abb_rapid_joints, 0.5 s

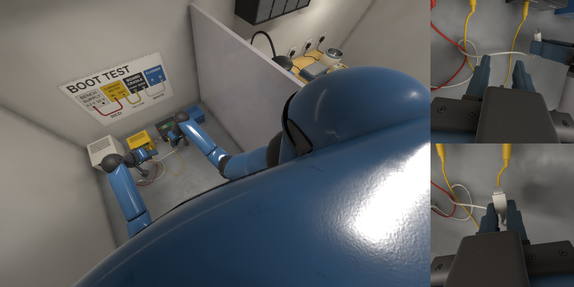R joints -10 15 88 21 -92 2, 542 -51 85, 10 39 -92, 20 -91 -36, 16. L joints -5 4 108 27 -90 8, 516 75 138, 29 -49 -82, -12 -87 47, 35. Torso joints 733. Base. Camera 83 -35 839, 38 -26 -89, -56 -83 0
T_ROB_R: MoveAbsJ [-10.1,14.8,88.1,21.2,-92.3,2.3], vmax, fine, tool0;
T_ROB_R: g_MoveTo 15.9;
T_ROB_L: MoveAbsJ [-5.1,4.3,107.6,27.2,-89.9,7.8], vmax, fine, tool0;
T_ROB_L: g_MoveTo 34.9;
Set_torso [732.6];
Set_base [0.0,0.0,0.0];

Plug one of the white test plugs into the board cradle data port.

T_ROB_R: MoveAbsJ [-13.2,13.7,88.2,2.4,-87.0,10.5], vmax, fine, tool0;
T_ROB_R: g_MoveTo 0.0;
T_ROB_L: MoveAbsJ [-6.5,6.0,106.4,21.8,-94.0,-11.3], vmax, fine, tool0;
Set_base [0.2,0.0,0.0];
